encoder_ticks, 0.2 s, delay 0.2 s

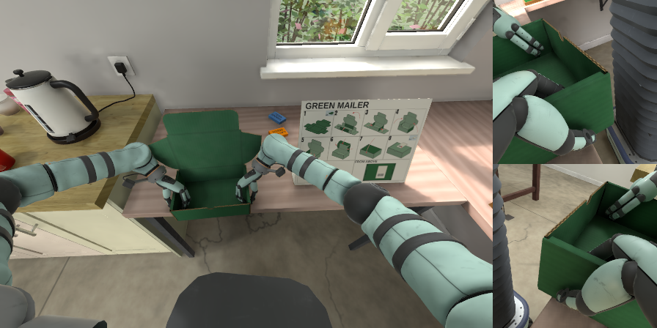R joints 60 14 -56 56 132 -102 -18, 401 25 849, -51 -11 -86, -21 98 0, 4, tips 13 31 104, 17 48 105, 4 48 105. L joints 52 66 -73 86 153 -81 -40, 363 256 848, -52 -6 -85, -11 99 -1, 16, tips 13 -25 105, 17 -55 106, 4 -53 105. Torso joints 284. Base. Head 4 46. Camera 117 7 1407, 63 5 -78, 7 -100 -1
2736,2210,1412,2686,3555,888,1842,4,13,31,104,17,48,105,4,48,105,2637,2795,1223,3021,3794,1124,1592,16,13,-25,105,17,-55,106,4,-53,105,284,0,0,2048,2096,2574

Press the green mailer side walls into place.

2746,2196,1414,2667,3540,896,1829,0,14,43,100,17,37,101,4,42,102,2632,2804,1231,3019,3789,1130,1579,0,13,-28,104,17,-45,105,4,-45,106,284,0,0,2048,2096,2574
